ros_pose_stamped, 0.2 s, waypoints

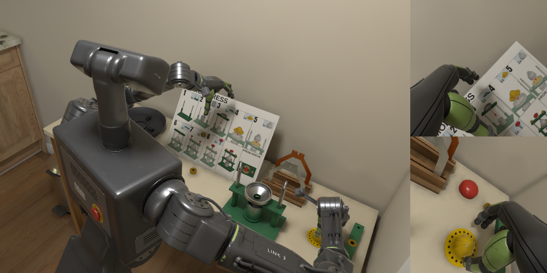R 558 -332 59, 0 0 -100, 100 10 1, 60, tips 15 10 124, 24 84 125, 6 85 125, -10 40 66, -21 39 60. L 522 160 304, 32 -4 -95, -94 9 -32, 96, tips 15 12 123, 23 -105 124, 6 -106 126, -10 -40 66, -22 -39 59. Base. Camera -259 -548 977, 56 55 -62, 73 -68 7
right_pose: {position: {x: 0.5579, y: -0.3318, z: 0.0594}, orientation: {x: 0.673, y: 0.740, z: 0.003, w: 0.001}}
right_gripper: {position: 0.0597}
right_thumb: {thumb_x: 0.0150, thumb_y: 0.0096, thumb_z: 0.1244}
right_index: {index_x: 0.0239, index_y: 0.0839, index_z: 0.1254}
right_middle: {middle_x: 0.0063, middle_y: 0.0847, middle_z: 0.1254}
right_ring: {ring_x: -0.0099, ring_y: 0.0402, ring_z: 0.0664}
right_little: {little_x: -0.0215, little_y: 0.0394, little_z: 0.0599}
left_pose: {position: {x: 0.5220, y: 0.1596, z: 0.3040}, orientation: {x: -0.665, y: 0.729, z: -0.123, w: 0.105}}
left_gripper: {position: 0.0960}
left_thumb: {thumb_x: 0.0154, thumb_y: 0.0124, thumb_z: 0.1227}
left_index: {index_x: 0.0232, index_y: -0.1054, index_z: 0.1239}
left_middle: {middle_x: 0.0058, middle_y: -0.1057, middle_z: 0.1257}
left_ring: {ring_x: -0.0099, ring_y: -0.0398, ring_z: 0.0664}
left_little: {little_x: -0.0215, little_y: -0.0395, little_z: 0.0594}
base: {forward: 0.0000, left: 0.0000, turn_left: 0.000}

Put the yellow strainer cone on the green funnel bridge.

right_pose: {position: {x: 0.5560, y: -0.3321, z: 0.0486}, orientation: {x: 0.673, y: 0.740, z: 0.002, w: -0.001}}
right_gripper: {position: 0.0579}
right_thumb: {thumb_x: 0.0150, thumb_y: 0.0106, thumb_z: 0.1244}
right_index: {index_x: 0.0239, index_y: 0.0829, index_z: 0.1254}
right_middle: {middle_x: 0.0063, middle_y: 0.0846, middle_z: 0.1249}
right_ring: {ring_x: -0.0104, ring_y: 0.0399, ring_z: 0.0662}
right_little: {little_x: -0.0213, little_y: 0.0394, little_z: 0.0601}
left_pose: {position: {x: 0.5222, y: 0.1597, z: 0.3038}, orientation: {x: -0.665, y: 0.729, z: -0.122, w: 0.105}}
left_thumb: {thumb_x: 0.0155, thumb_y: 0.0132, thumb_z: 0.1229}
left_middle: {middle_x: 0.0058, middle_y: -0.1059, middle_z: 0.1257}
left_ring: {ring_x: -0.0100, ring_y: -0.0397, ring_z: 0.0664}
left_little: {little_x: -0.0209, little_y: -0.0396, little_z: 0.0590}
